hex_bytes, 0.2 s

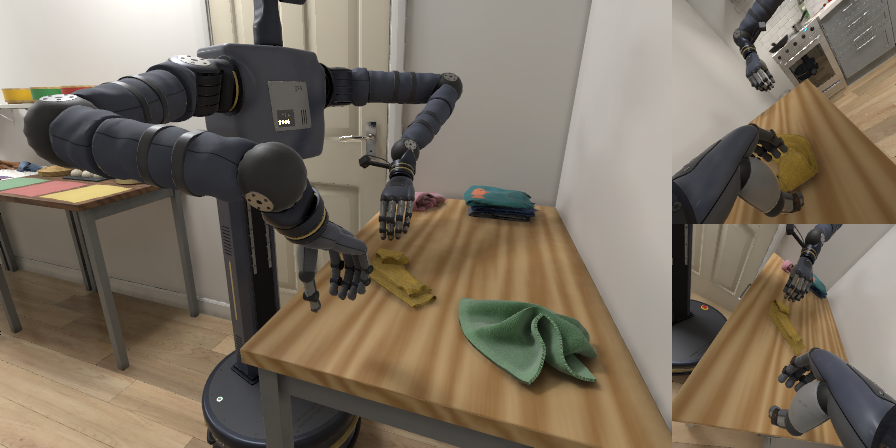R -19 274 482, -1 100 0, 60 0 80, 34, tips 15 22 124, 21 71 125, 4 72 125, -13 72 122, -28 74 109. L 119 305 829, -6 97 -22, 28 23 93, 59, tips 15 -9 125, 21 -84 126, 4 -82 126, -13 -84 122, -27 -83 109. Base. Camera 1172, -1 32 95, 100 2 0

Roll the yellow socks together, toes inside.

800800800800800800A3C8008008008008008008008008008008008008008008008077C481A7E08068008088007C38008008128008008368008008278007FF821801800800800
